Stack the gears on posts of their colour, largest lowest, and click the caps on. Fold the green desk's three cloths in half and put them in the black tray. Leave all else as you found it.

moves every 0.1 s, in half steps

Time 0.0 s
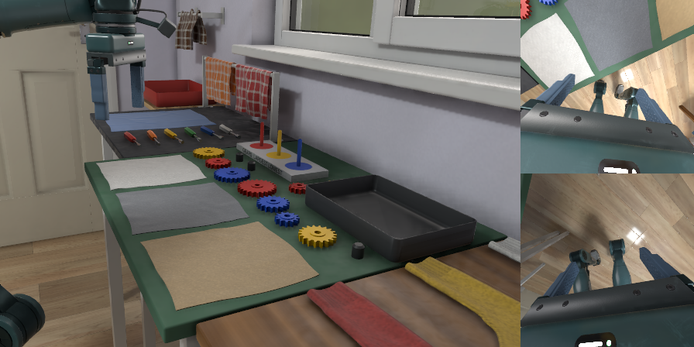C518 R397544390500600500478500403110e373500320 L444534449500600500478500402110e419490519

hold
B503499500
B510496500
B519492500
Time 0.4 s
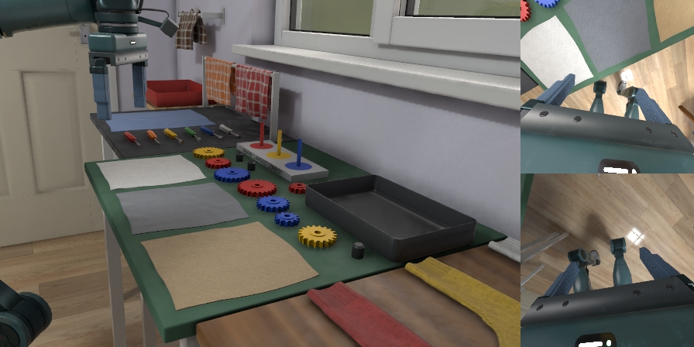C518 R400544389501600500478500403110e374500319 L446534447500600500478500402110e421490518

B529488500
B538484500
B546481500
B552479500
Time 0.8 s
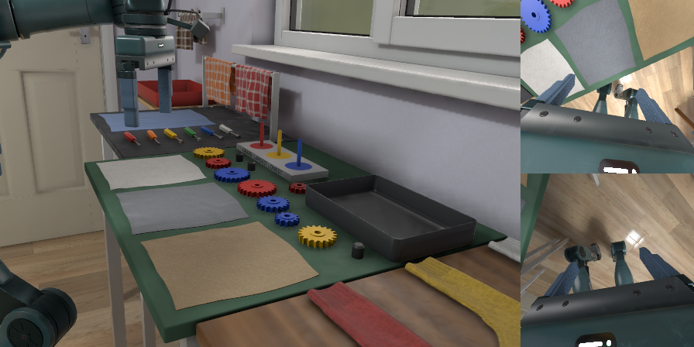C518 R412544379501600500478500403110e388500309 L458534438500600500478500402110e434490508

B558477500
B561476500
B562475500
B563474500
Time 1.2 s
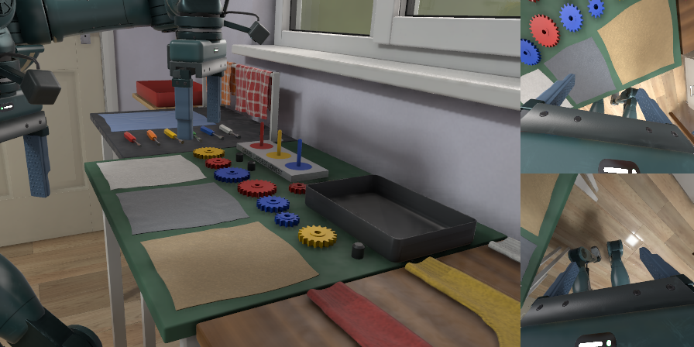C518 R438544361500600500478500403110e411500293 L484534420500600500478500402110e457490492

B562474500
B560476500
B555478500
B549480500
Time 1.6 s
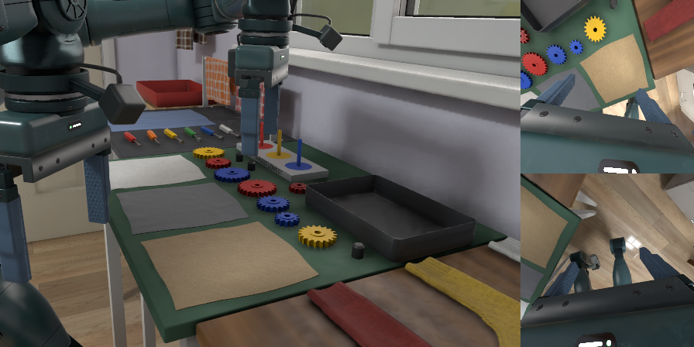C518 R460544346500600500478500403110e433500277 L507534404500600500478500402110e480490476

B542482500
B534486500
B525490500
B516494500
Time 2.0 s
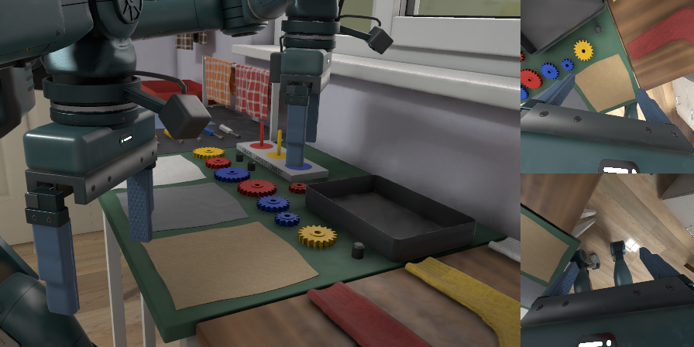C518 R472545338500600500478500403110e447500267 L518534396500600500478500402110e493490466

B507497500
hold
hold
hold
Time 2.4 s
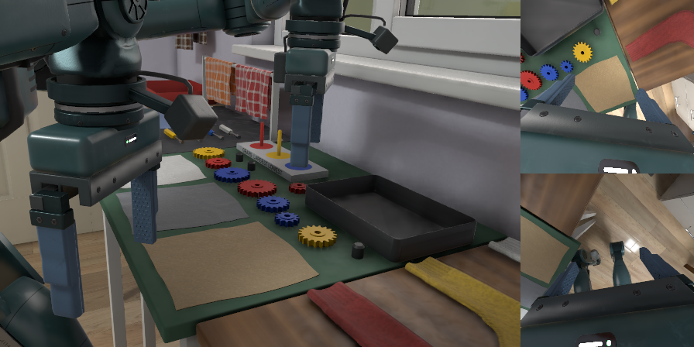C518 R473544337500600500478500403110e448500266 L519534395500600500478500402110e495490465

hold
L498504509500504500500
L495506520500508500500
L493512537500514500500
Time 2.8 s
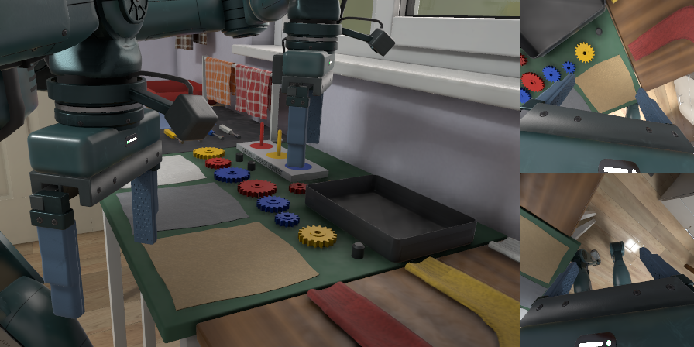C518 R473544337500600500478500403110e448500266 L518535398500600500474500403110e494490467

L490516550500522500500
L486522566500528500500
L484524577500532500497
L483526584500534500500
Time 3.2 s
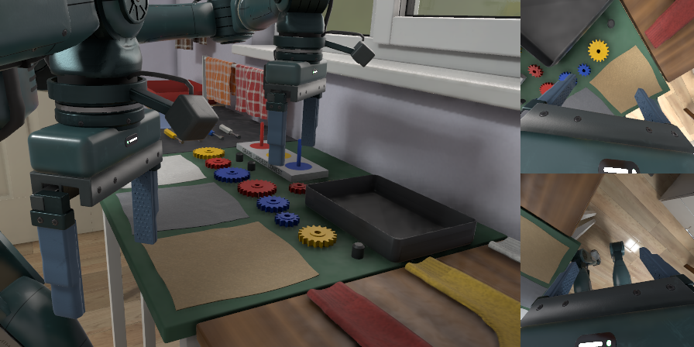C518 R473544336500600500478500403110e449500266 L516540413500600499454500411107e488494480

L482526586501534501500
L483528584501534501500
L484526583500534500500
L483526584500534500500
